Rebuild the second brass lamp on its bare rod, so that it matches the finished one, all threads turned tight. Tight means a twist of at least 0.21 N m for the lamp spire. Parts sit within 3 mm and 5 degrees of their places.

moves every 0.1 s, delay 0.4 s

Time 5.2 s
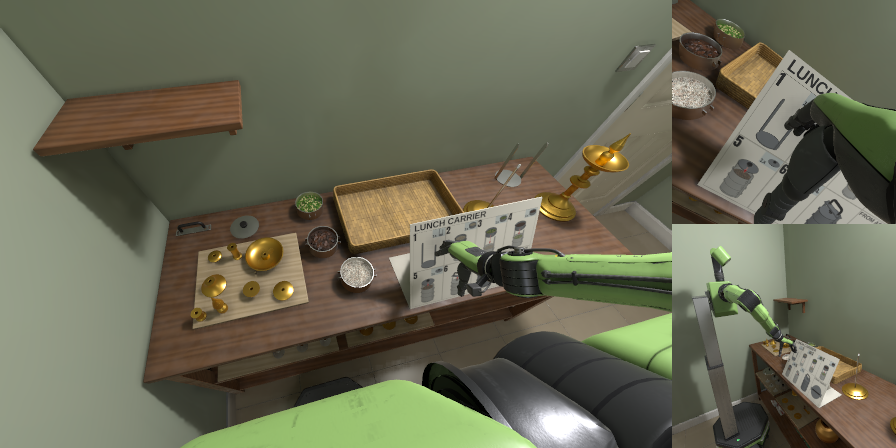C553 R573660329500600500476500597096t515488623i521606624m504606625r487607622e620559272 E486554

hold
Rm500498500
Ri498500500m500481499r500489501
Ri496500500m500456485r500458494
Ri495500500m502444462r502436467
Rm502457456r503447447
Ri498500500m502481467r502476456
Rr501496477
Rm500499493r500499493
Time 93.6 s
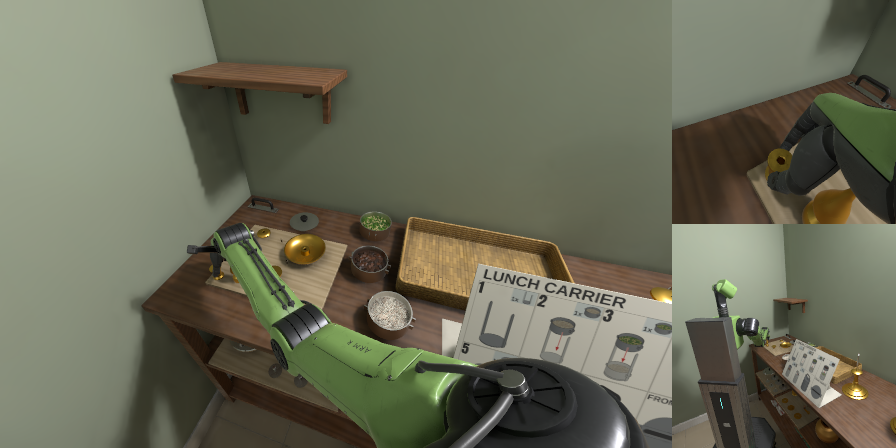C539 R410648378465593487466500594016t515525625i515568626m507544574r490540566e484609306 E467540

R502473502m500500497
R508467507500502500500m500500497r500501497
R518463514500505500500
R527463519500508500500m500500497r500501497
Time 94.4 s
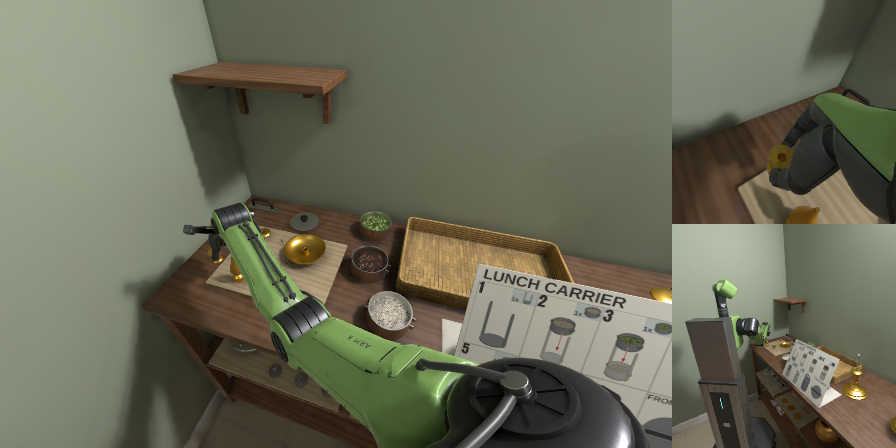C539 R415631383464593489470500595011t515529624i516566625m507544567r490541559e486607310 E467540

R542473521500512500500m500501499r500501499
R542473520500512500500
R543474519500512500500
R544474519500513500500
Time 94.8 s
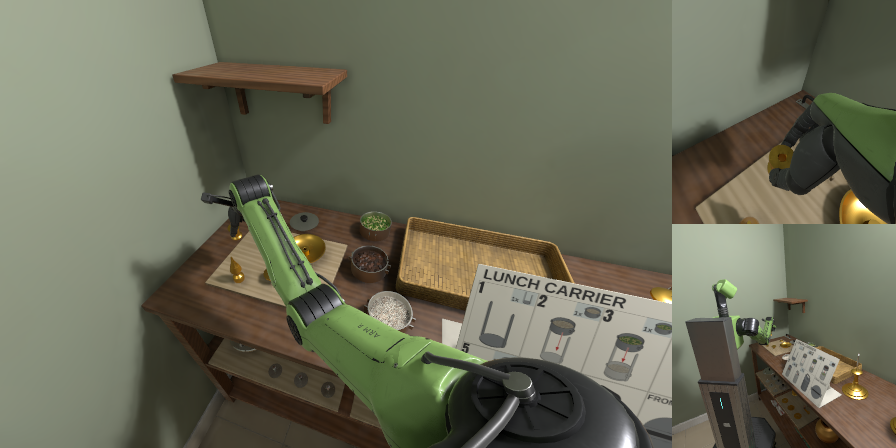C539 R429619391463593494484500599011t515529624i516566625m507544564r490542557e491606315 E467540

R544475518500513500500
R544475517500513499500
R545475516499513499500
R545475515500513500500
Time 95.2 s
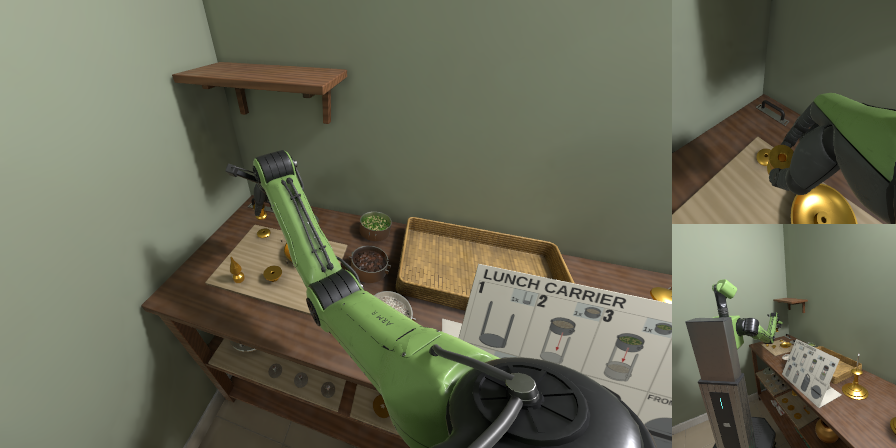C539 R449607401462593502505499600011t515529624i516566625m507545563r490543556e501602324 E467540

R546475515500513500500
R546475514500512499500
R546476513500512499500
R547476513500512500500
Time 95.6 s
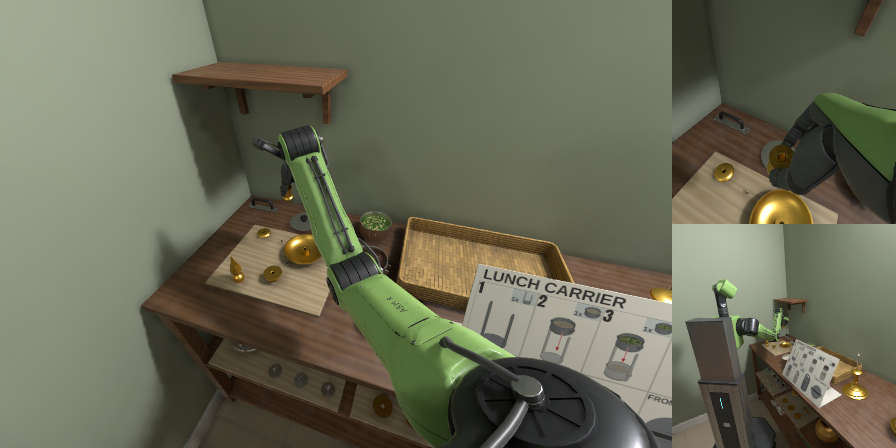C539 R468596408463593509524500597011t515529624i516566625m507545563r490543556e510597330 E467540

R547476513500512500500t503519494
R547478514500511500500
R547480516500510499500
R546482517501509499500
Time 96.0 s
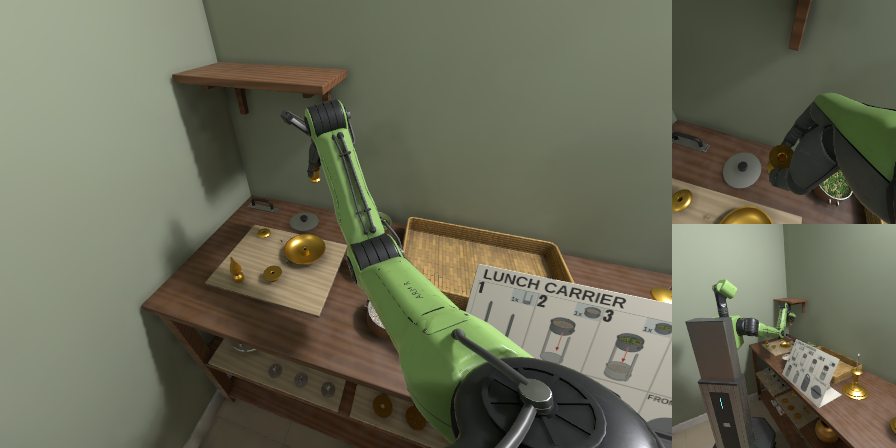C539 R488586415466593516542500591011t515529624i516566625m507545563r490543556e520590336 E467540

R543484518501507500500
R536488517500506500500
R527492513
R516496507500502499500
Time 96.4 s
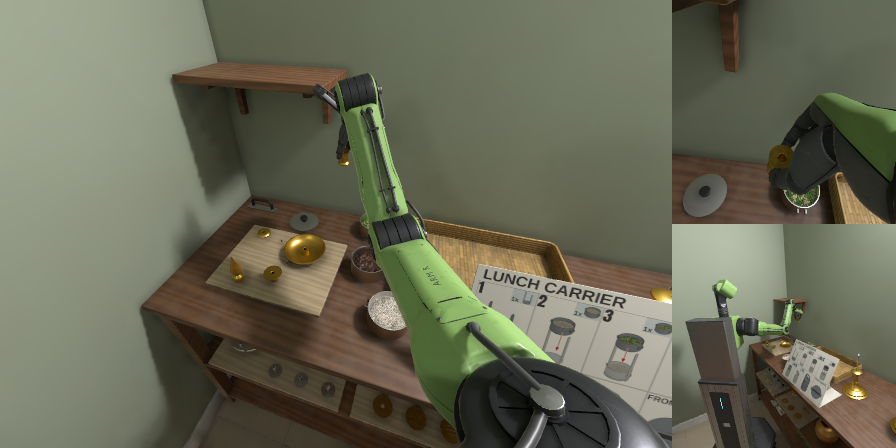C539 R508576422469593521555500583011t516529624i516566625m507545563r490543556e528581340 E467540

R507498502
hold
R499499499501500500500
hold
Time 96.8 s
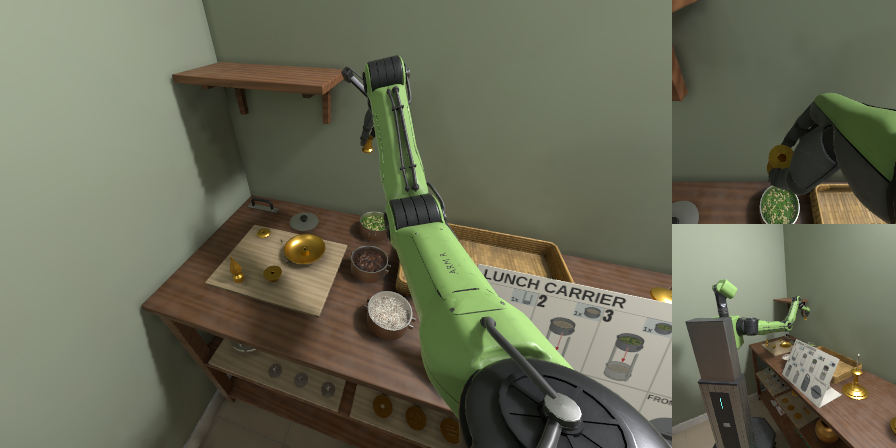C539 R522572429470593522561500579011t516529624i516566625m507545563r490543556e533574341 E467540

hold
B500500498
B500500491
B500500480
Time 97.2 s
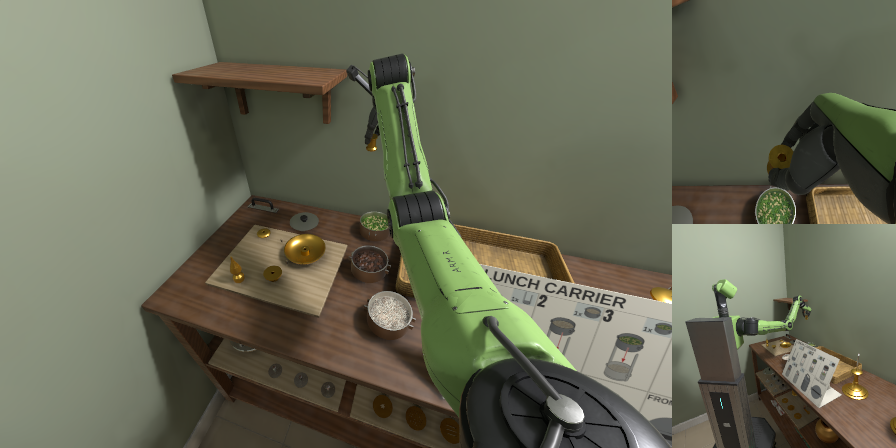C539 R522572429471593523562500579011t516529624i516566625m507545563r490543556e533574341 E467540

R502499499 B500500469
B500500459
R502499500 B500500450
R501499500500500500500 B500500443
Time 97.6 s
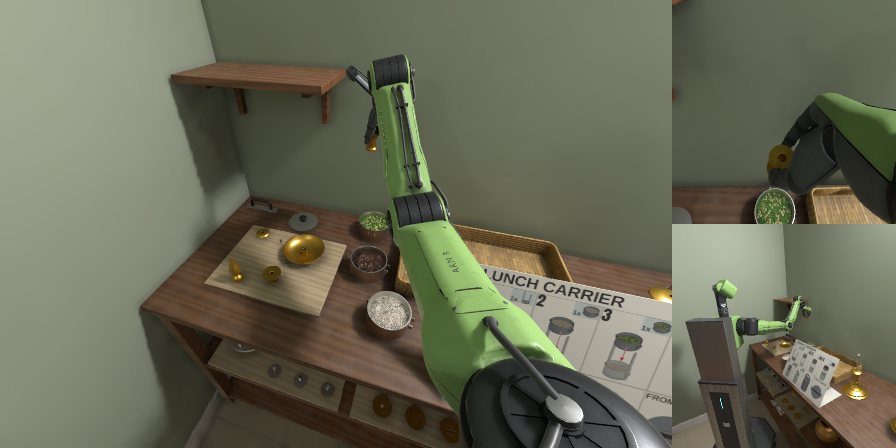C539 R522572429471593523562500579011t516529624i516566625m507545563r490543556e533574341 E467540

R501499499 B500500436
B500500430
B500500425
R501498499 B500500421
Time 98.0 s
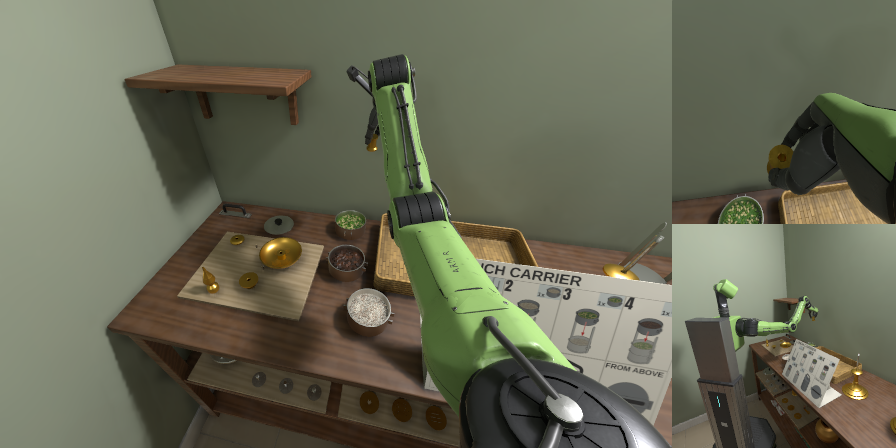C539 R523572429471593523562500579011t516529624i516566625m507545563r490543556e536574341 E467540

B500500420
B500500420
B500500420
B500500422
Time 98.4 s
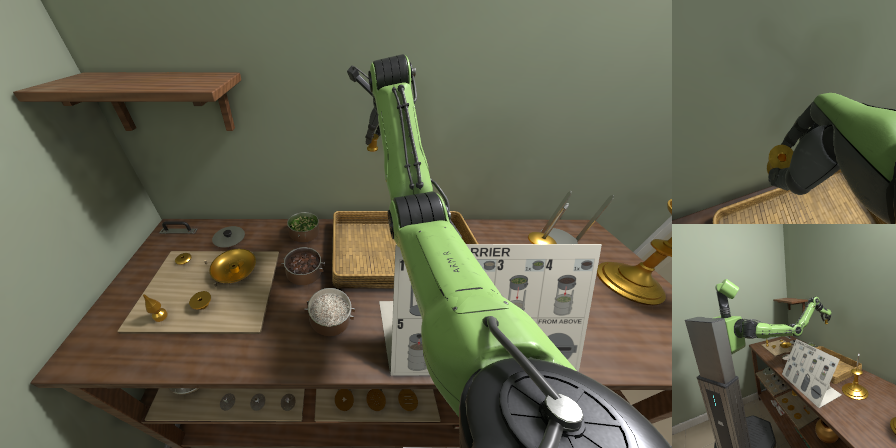C539 R523572429471593523562500579011t516529624i516566625m507545563r490543556e537574340 E467540

B500500426
B500500431
B500500437
R499500499 B500500445
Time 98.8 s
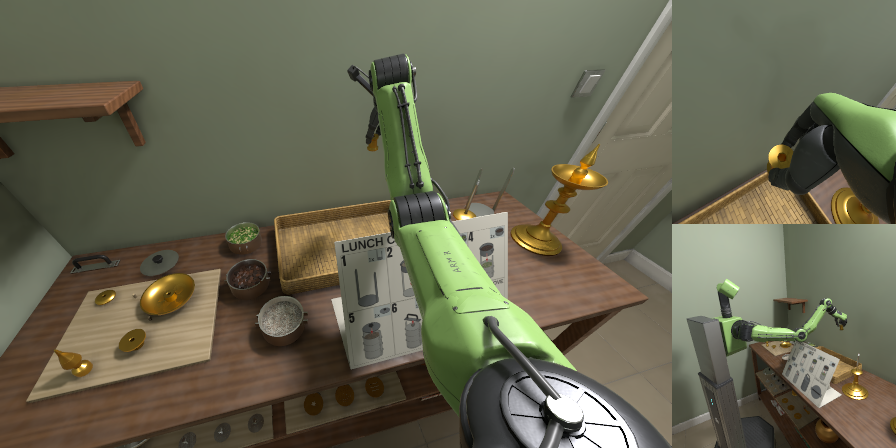C539 R523572429471593523562500579011t516529624i516566625m507545563r490543556e537574341 E467540

B500500454
R498500499 B500500463
B500500472
B500500483
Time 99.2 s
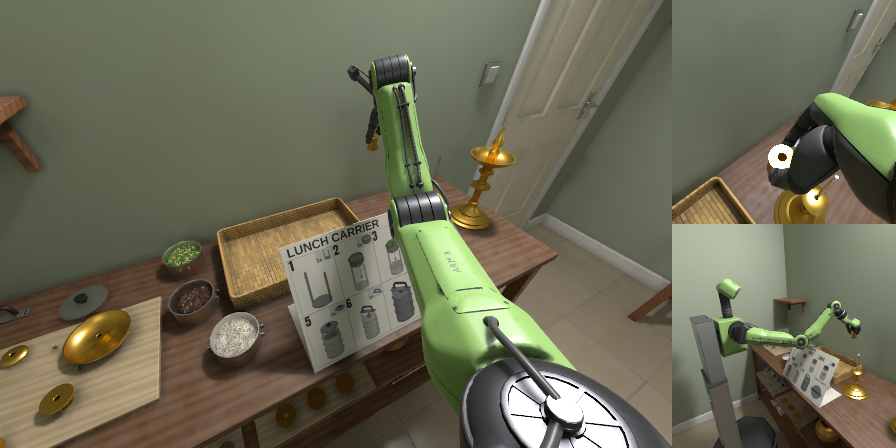C539 R523572429471593523562500579011t516529624i516566625m507545563r490543556e536574341 E467540

R498499499 B500500493
hold
hold
hold
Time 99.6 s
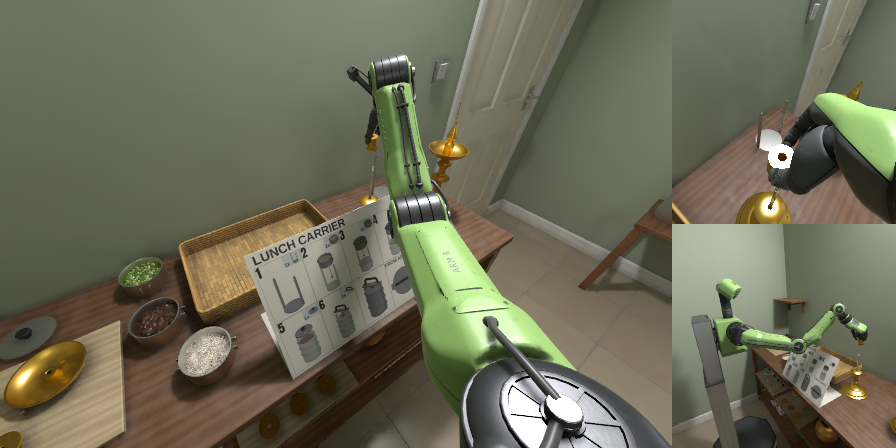C539 R523572429471593523562500579011t516529624i516566625m507545563r490543556e534574341 E467540

hold
R499509500500501500500
R497520500500502500500
R496523499500503500500
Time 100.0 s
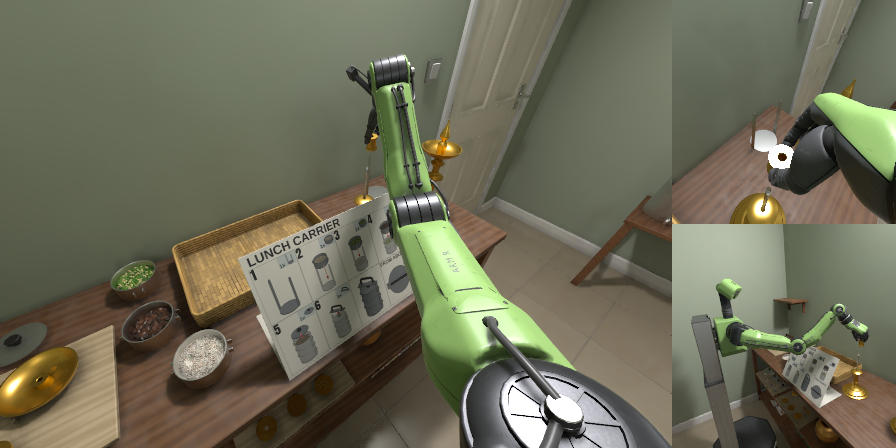C539 R522572429471593523562500579011t516529624i516566625m507545563r490543556e533574341 E467540

R497520499
R498511499
hold
hold
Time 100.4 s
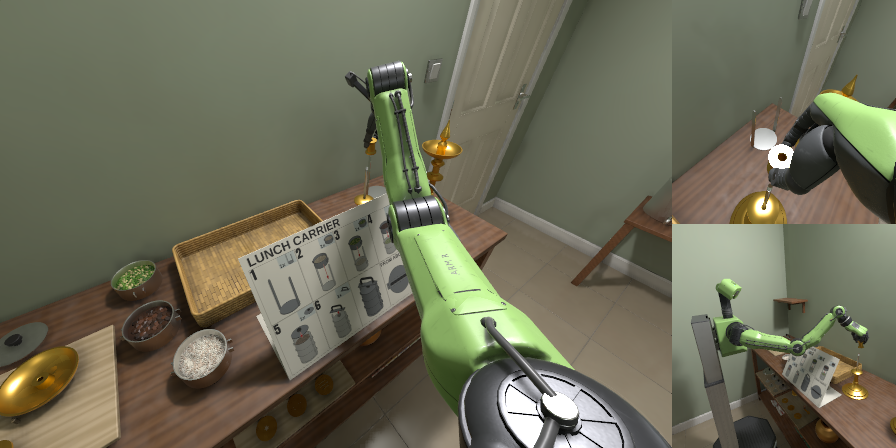C539 R522577429471593524563500577011t516529624i516566625m507545563r490543556e534579340 E467540

hold
hold
hold
R501499500
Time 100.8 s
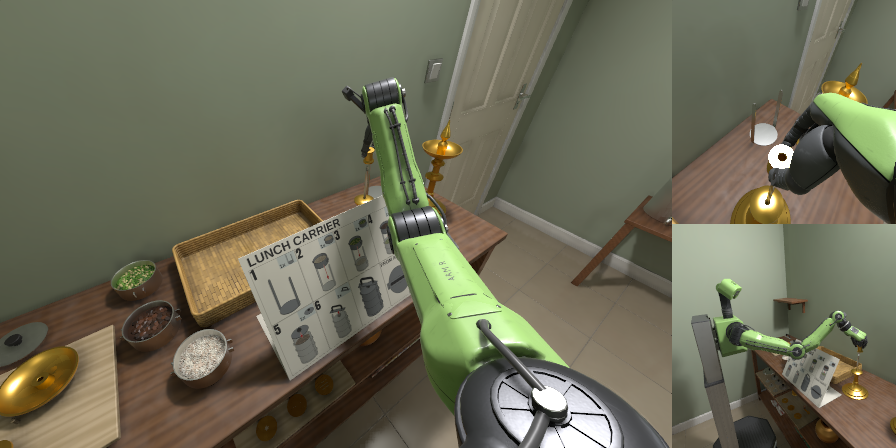C539 R521582429472593524564500577011t516529624i516566625m507545563r490543556e534581340 E467540

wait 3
R500500499499502501500
R500500499498503502500
R500501499497503503500
R499501499496503503500
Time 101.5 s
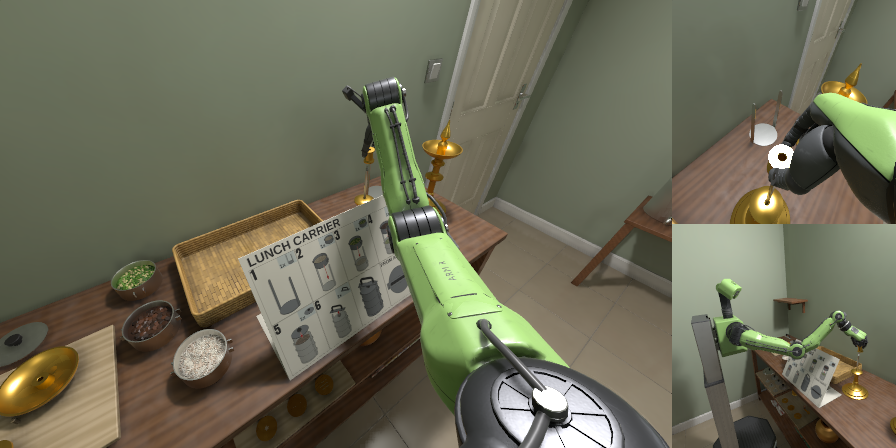C539 R521582429472593524564500577011t516529624i516566625m507545563r490543556e534581340 E467540

R499502499496503503500t503518495i502481494
R500501499497503502500
R501501498497503502500
R500501498498503502500
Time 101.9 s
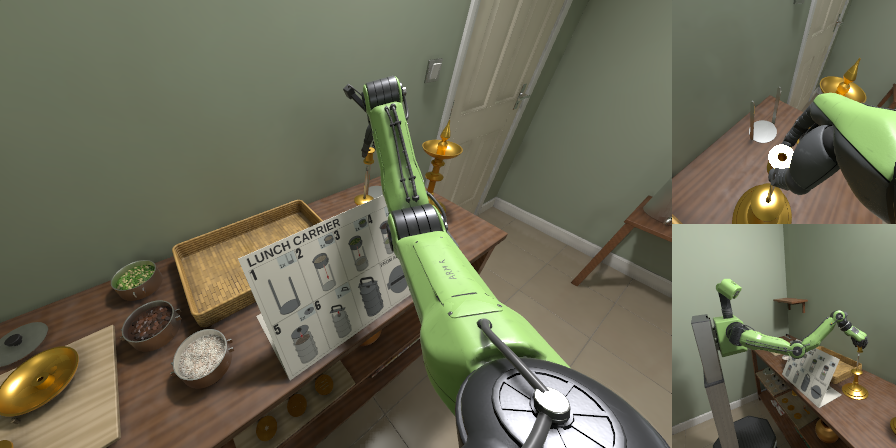C539 R521582429469593522567505574011t516529624i516566625m507545563r490543556e533579340 E467540

hold
R500500500499500500500
hold
R500499499500500500500t500519494
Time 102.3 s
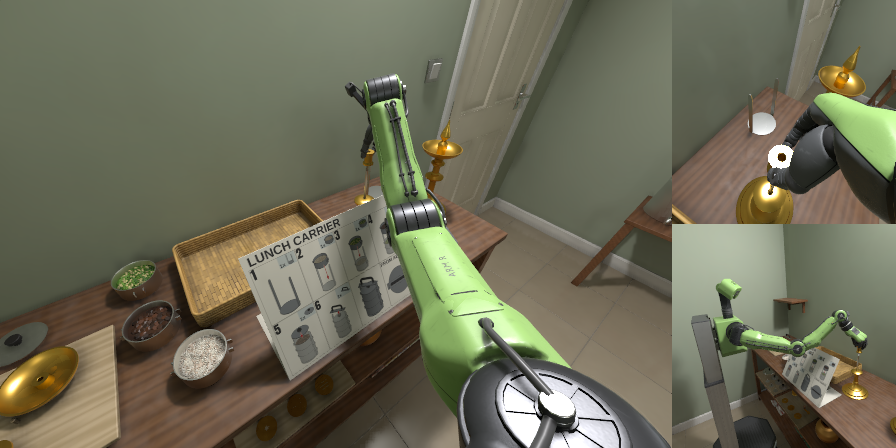C539 R521583429467592519570511571011t517529624i515566625m507545563r490543556e532577341 E467540

hold
hold
R500501500501501500500
R500502500502502500500
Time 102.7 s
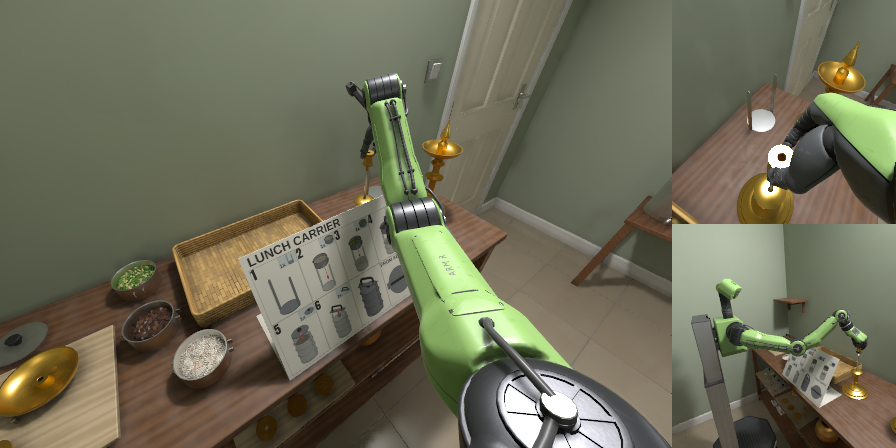C539 R521583429466592518570512570011t518529624i515566625m507545563r490543556e532576341 E467540

R500504500502502500500
R500505500
R500505500500501500500
R500507499500502500500
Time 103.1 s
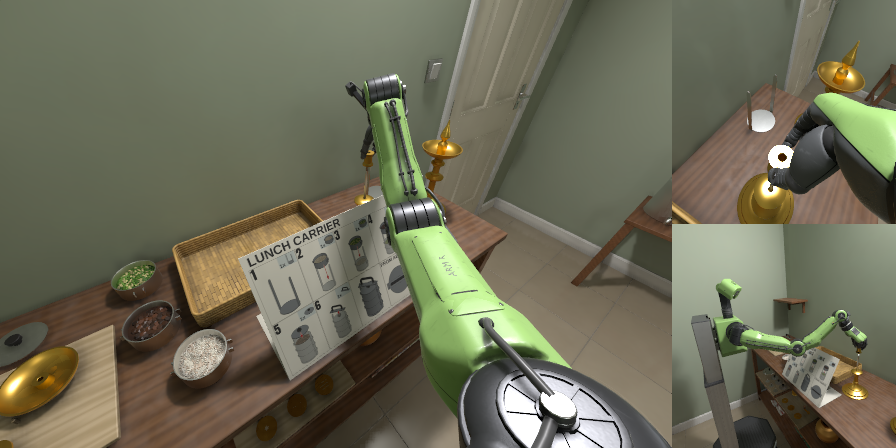C539 R521584429466592519571512570011t517529624i515566625m507545563r490543556e532577341 E467540

R499514499500502500500
R499522499500503500500
R499531500500504500500
R499538500500504500500
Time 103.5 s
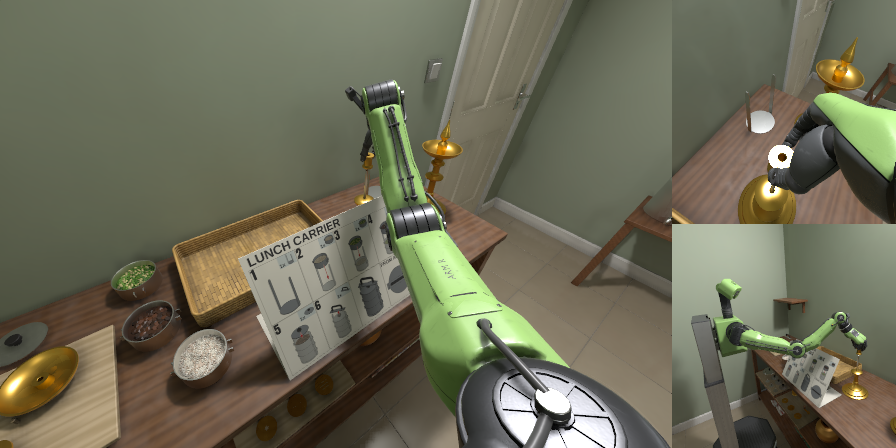C539 R521586429466592521572511568011t517529624i515566625m507545563r490543556e533580340 E467540

R499537499500503500500
R500530499500502500500
R500523499t500518495i503481494
R499518499500501500500
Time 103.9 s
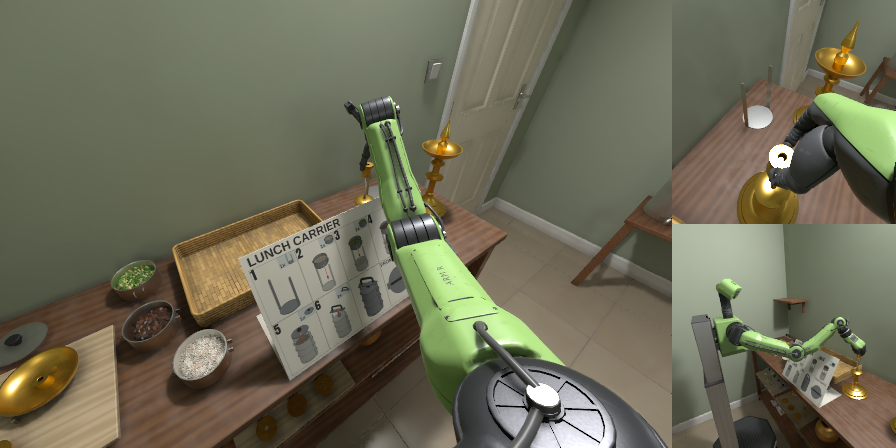C539 R521597429467592523575511565010t516530624i515566625m507545563r490543556e534588337 E467540

R499513499
R500509499
R500504499
hold
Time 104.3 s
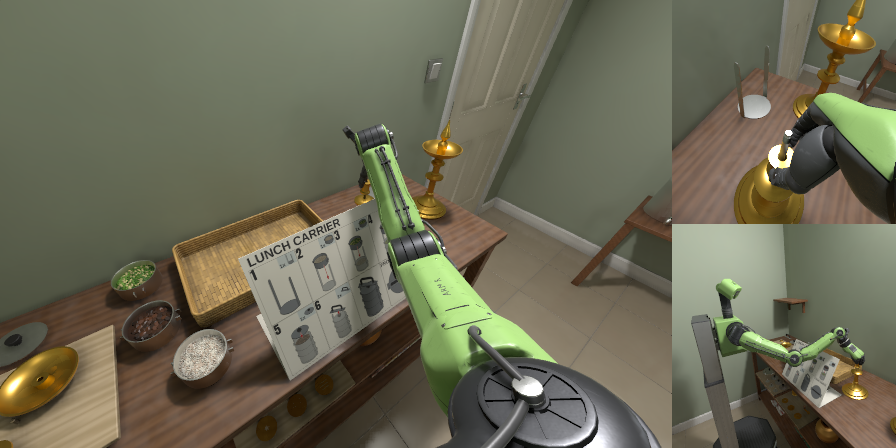C539 R521610429468592524577511563010t515530624i515565625m507545563r490543556e535593335 E467540

hold
R500500499t502516495i503484495
Rt501504500i501498501m500500502r500500501
Rt500486503i499517503m500498503r500499503
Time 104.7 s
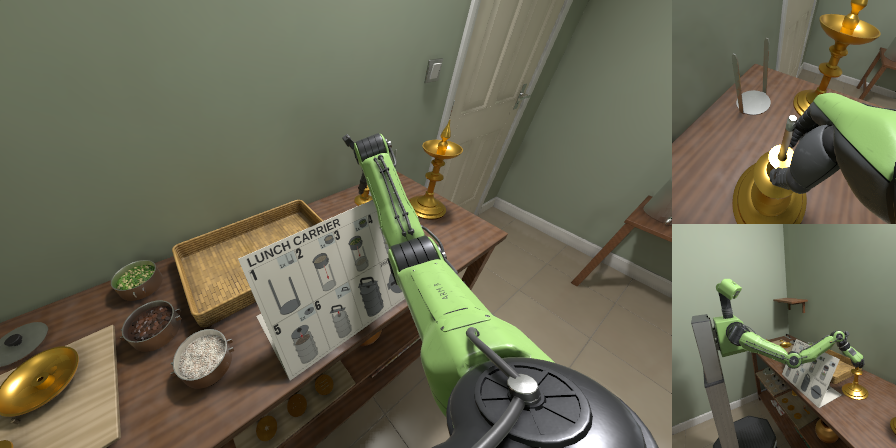C539 R521613429468592524577510562010t515530624i515565625m507545563r490543556e535595334 E467540

Rt499469501i499533500m500499509r500497506
Rt499466499i500534498m499499509r500498508
Rt501472497r500498507
R499500500t501483497i501511498m500500504r500500505
Ri500505499
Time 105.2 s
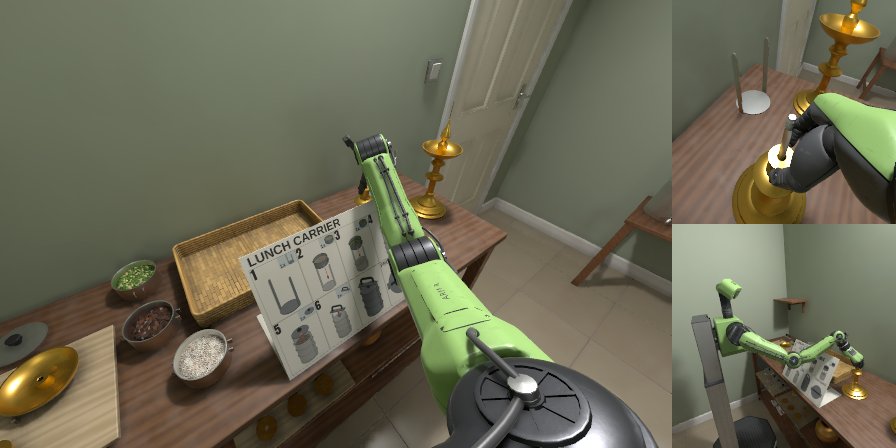C539 R521614429468592524578510562019t515524626i515573627m507544565r490542558e535595334 E467540

Rt500496499i500503499
hold
R502496498500501500500t500508501i500494501
R507488494500504500500t500512502i500488501
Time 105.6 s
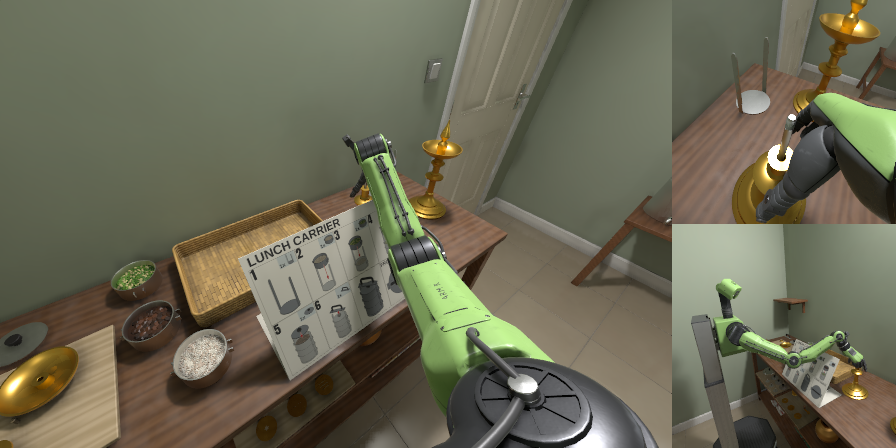C539 R521614429468592524577511562068t515490624i515604624m506543574r490540566e535595334 E467540

R513477490500506500500t500514501i500489500
R517464489501505499500t500510500
R517454490501503499500t500505499i500492490
R514448493501500499500t500501497i500490485
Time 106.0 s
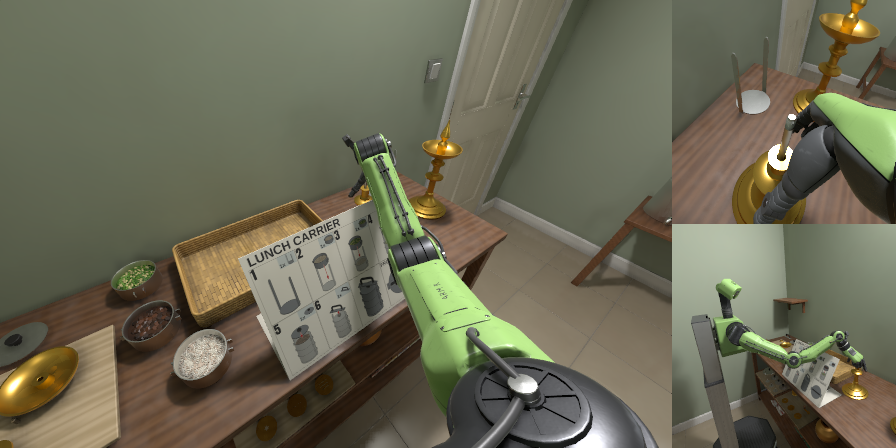C539 R521613428468592524578511562069t515489623i515601625m507543574r490540566e535594334 E467540

R511445496501498499500t500506493i499496492
R510444496502496499500t500508489i500498493
R510444496502495499500t500503493
R510444495502494499500t499503492
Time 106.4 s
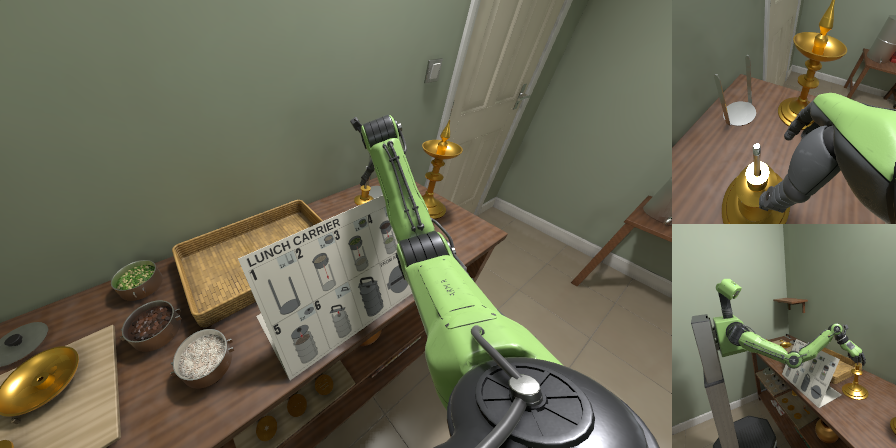C539 R528596424471592528582509556045t515504625i515585621m507543574r490540566e540588337 E467540

R510445494502493499500t500501499i500498500
R510445493502492500500t500506499i500495499m500500498r500500498
R510445492503492500500t500502497i499500500m500501500r500499500
R510445491503491500500t500502499i500499499m500500499r500500499
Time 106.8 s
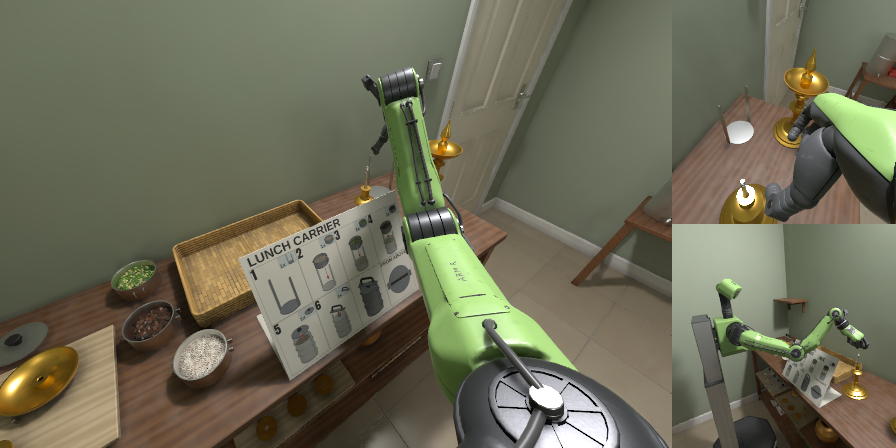C539 R533572423470591528578507562036t516510615i515580611m507543574r490540566e540575341 E467540

R510447490503490500500t500504499i500497499m500500497r500500498
R510448489503490500500t500499498i500502500m500500501r500500501
R509455489503491500500r500500501
R506467491503494500500
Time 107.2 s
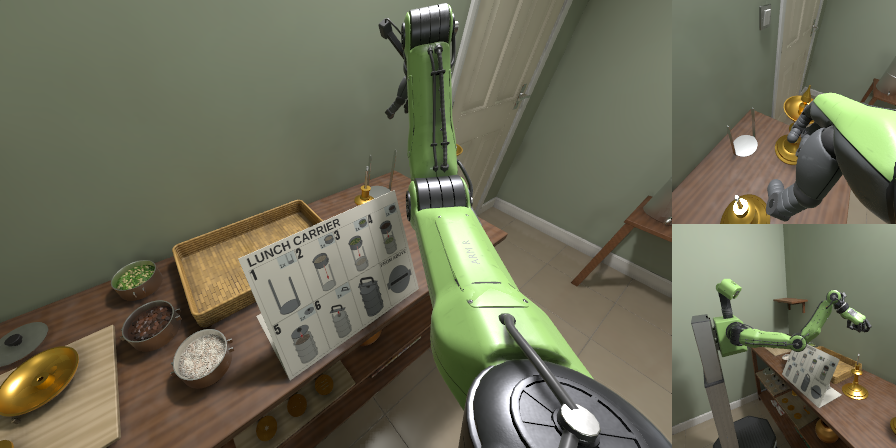C539 R537548419467590528570504571031t515514612i515578611m507544574r490540566e540560343 E467540

R503480495502496500500
R501491499501498500500
hold
hold
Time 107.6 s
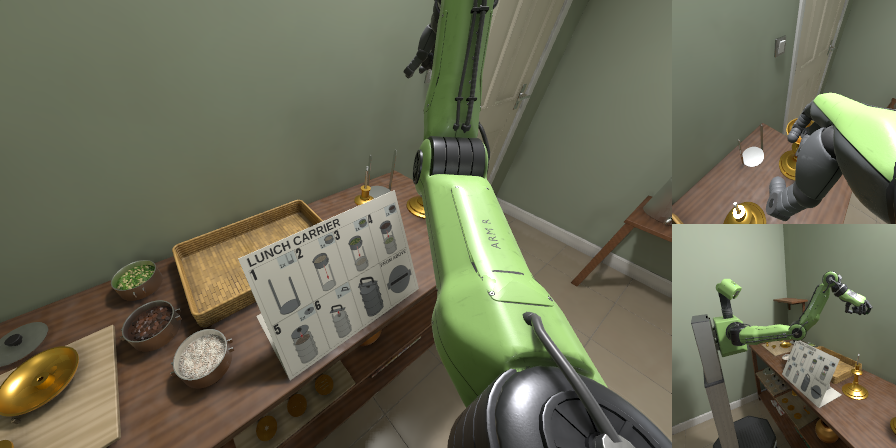C539 R541527415463589527559501580032t515514610i515580611m507543574r490540566e541546342 E467540

hold
B500500501
B500500505
B500500512
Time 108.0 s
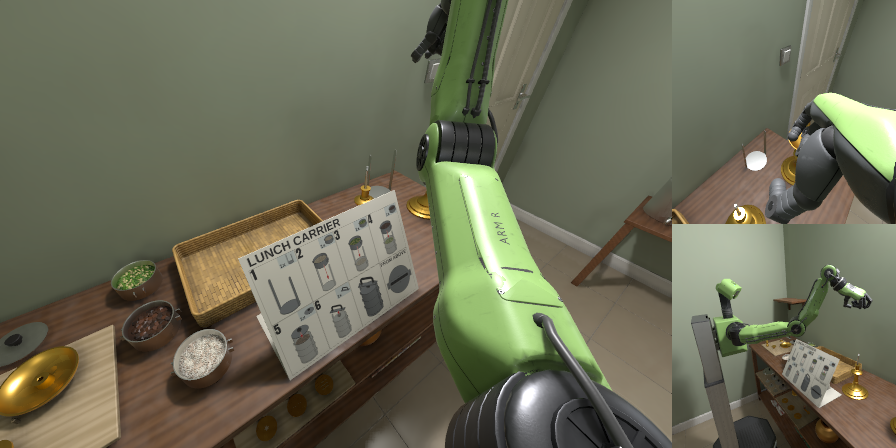C539 R542524414462588527557500582034t515513610i515580611m507544575r490540566e541544342 E467540

B500500520
R498500500 B500500527
B500500534
R498500500 B500500540
B500500546
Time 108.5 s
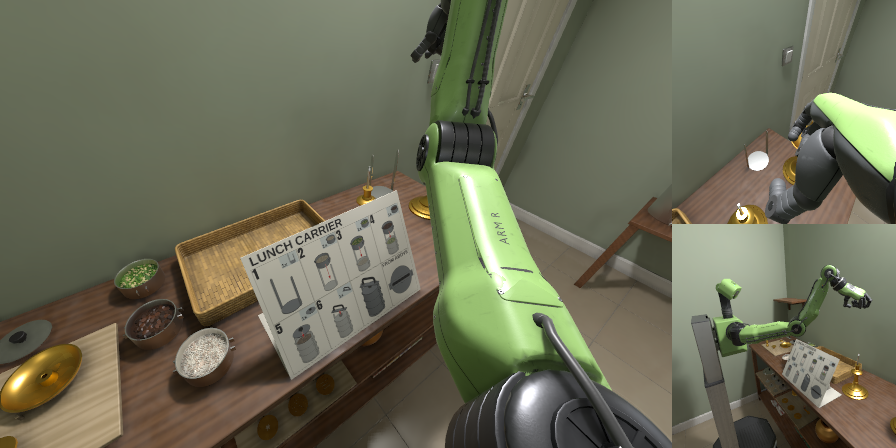C539 R542524414462588527557500582034t515513610i515580611m507544575r490540566e541544342 E467540

B500500551
B500500557
B500500562
R498500500 B500500567
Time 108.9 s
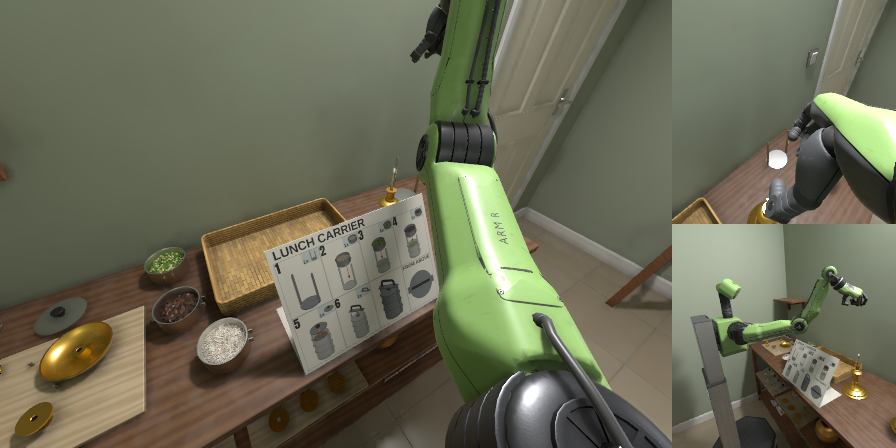C539 R542524414462588527557500582034t515513610i515580611m507544575r490540566e538544343 E467540

B500500571
B500500575
R499499499 B500500578
B500500580
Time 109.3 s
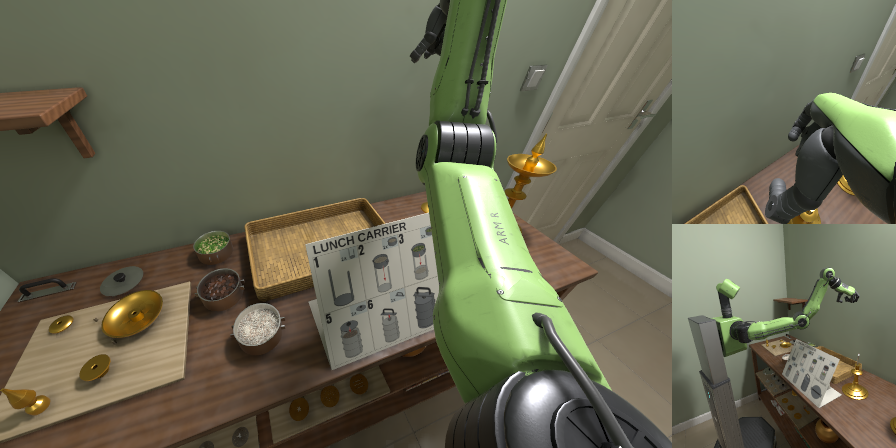C539 R542524414462588527557500582034t515513610i515580611m507544575r490540566e541544342 E467540

B500500582
B500500584
B500500585
B500500586
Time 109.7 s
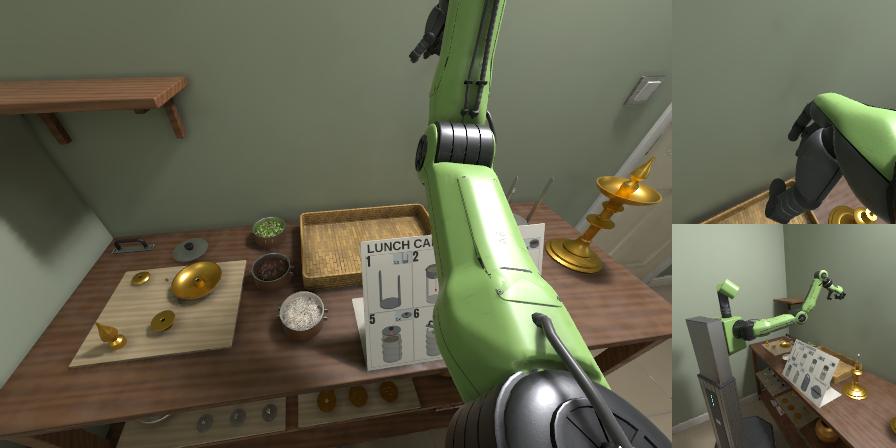C539 R541524414462588527557500582034t515513610i515580611m507544575r490540566e537544343 E467540

B500500585
B500500584
B500500583
B500500581
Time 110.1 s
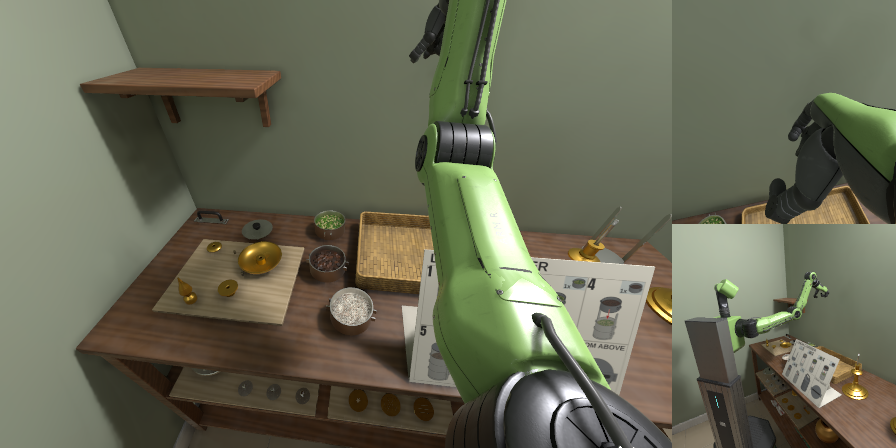C539 R541524414462588527557500582034t515513610i515580611m507544575r490540566e540544342 E467540

B500500578
B500500575
B500500571
B500500567
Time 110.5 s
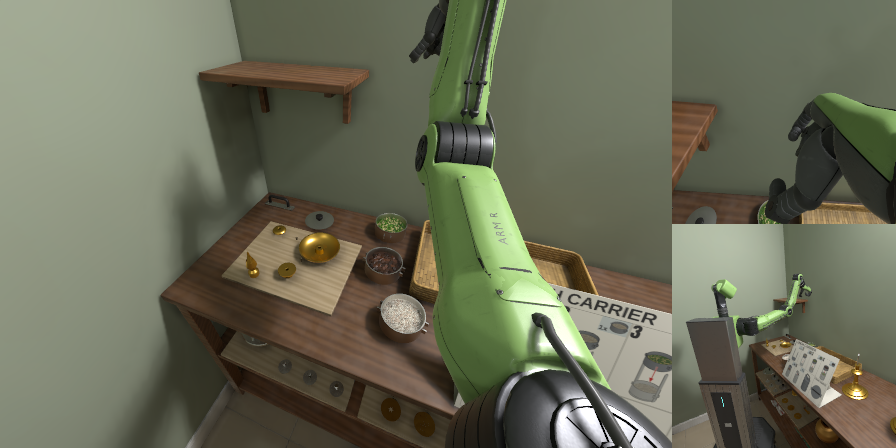C539 R541524414462588527557500582034t515513610i515580611m507544575r490540566e537544343 E467540

B500500563
B500500558
B500500552
R501499500 B500500546
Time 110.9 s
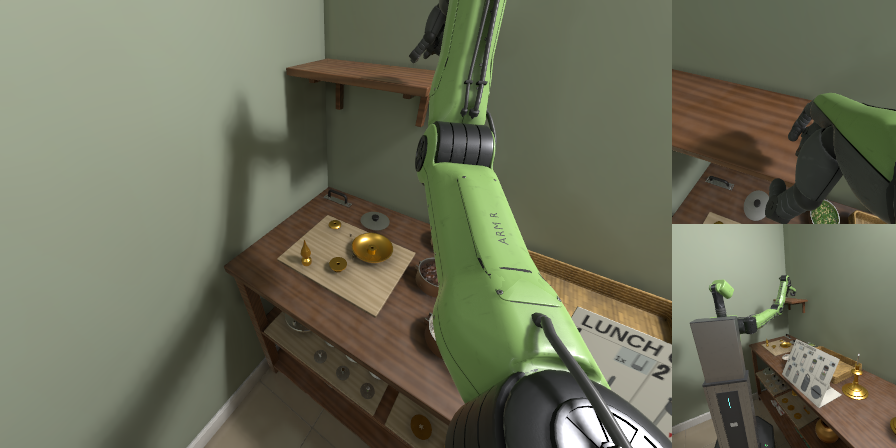C539 R541524414462588527557500582034t515513610i515580611m507544575r490540566e538544343 E467540

B500500540
B500500534
R501499499 B500500527
B500500520
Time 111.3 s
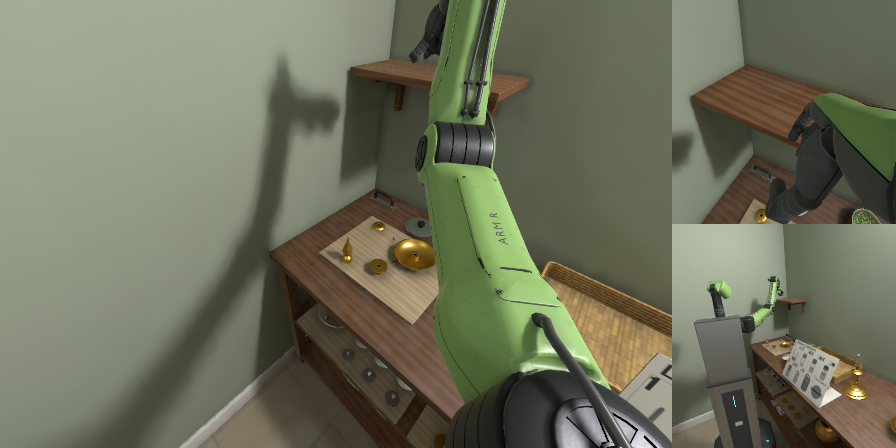C539 R541524414462588527557500582034t515513610i515580611m507544575r490540566e539544342 E467540

B500500513
R502500500 B500500507
hold
hold
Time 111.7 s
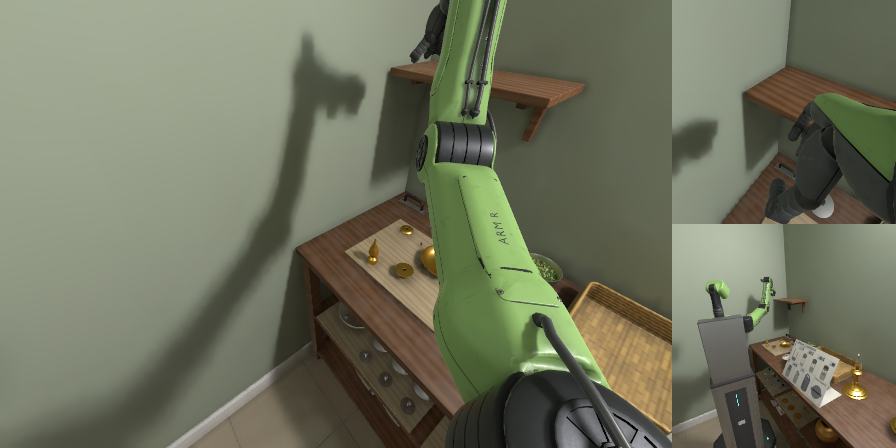C539 R542524414462588527557500582034t515513610i515580611m507544575r490540566e541544342 E467540

hold
hold
R502510502499504500500
R506522505499508500500
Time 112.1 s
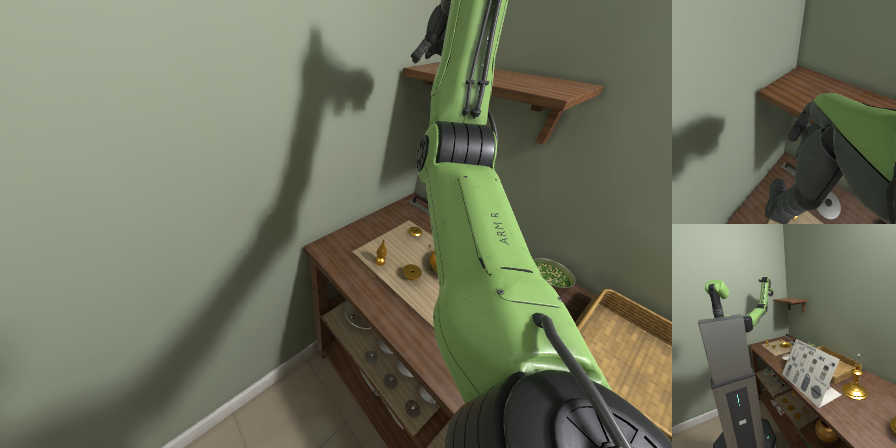C539 R542524414462588527558500582034t515513610i515580611m507544575r490540566e541544342 E467540

R509535508498512500500
R512544509498515500500
R512550509498516500500
R513551508499516500500
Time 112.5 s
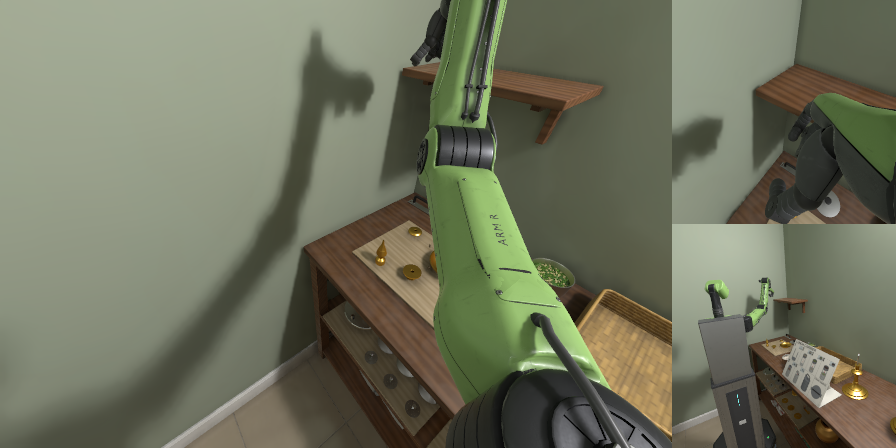C539 R543528415464589529562500578034t515513610i515580611m507544575r490540566e542548342 E467540

R513552507499515499500
R513553506499515499500
R512553505500514499500
R512552504500513499500
